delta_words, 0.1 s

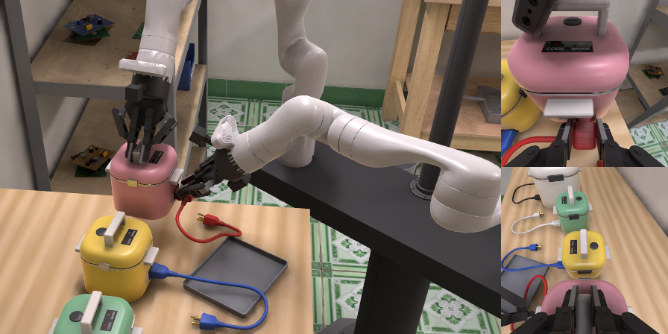R -182 758 1067, -15 77 -62, -97 1 24, 16. L -85 849 1081, -72 67 19, 25 0 97, 28. Camera 979, 3 59 80, 100 -4 0

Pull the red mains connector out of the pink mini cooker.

R left 2 up 1 away 2 tipaway 0 close 16 L right 10 up 1 near 2 tipright 2 close 28
